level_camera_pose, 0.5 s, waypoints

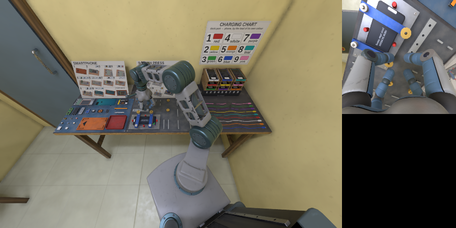R -176 611 552, 0 100 0, 27 0 96, 37, tips 0 -28 158, 28 0 158, 0 28 157, -28 0 157. Base. Head -27 52. Camera 716, 0 79 62, 100 0 0
R456653388500600500527500596037t500500500i500500500m500500500r500500500 B500500500 E500500

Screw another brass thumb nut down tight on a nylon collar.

R488657396501600499453501588037
